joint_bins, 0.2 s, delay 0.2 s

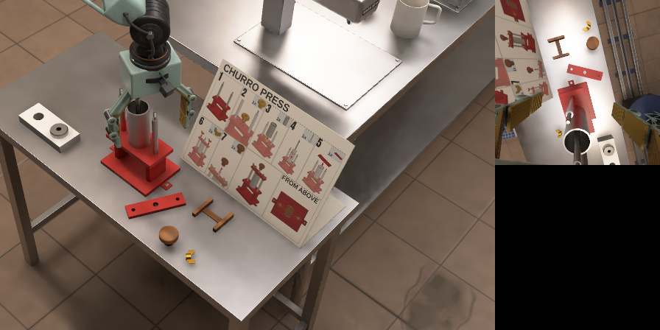R joints 44 46 87 1 47 -111, 656 -605 191, 0 1 -100, -91 40 1, 161. Torso joints 155. Camera -234 -1518 1514, 55 38 -75, 64 -77 8

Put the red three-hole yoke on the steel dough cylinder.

133 137 127 128 120 127 244 128
